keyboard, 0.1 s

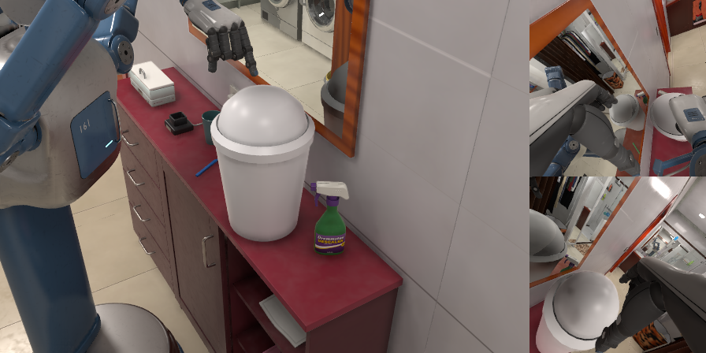R -87 671 1414, 16 97 -20, 71 -25 -65, 97, tips 21 -16 175, 22 143 178, 9 62 106, -14 57 94, -30 55 85. L -49 417 1588, 0 100 0, -94 0 33, 136, tips 21 15 175, 30 -148 177, 6 -149 178, -18 -150 173, -40 -147 146. Camera 1160, 0 59 81, 100 0 0

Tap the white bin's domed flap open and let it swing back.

R> a1 x1
